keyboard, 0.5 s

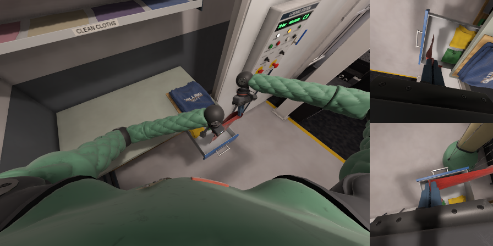R 345 631 453, 10 88 -47, -86 -16 -49, 2. L 169 639 336, 21 97 13, -53 0 85, 2. Base. Head 0 58. Camera 1665, 0 85 52, 100 0 0

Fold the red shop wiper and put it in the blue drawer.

R> f1 s1 k1 L> a1 r5 s1 k2 j3
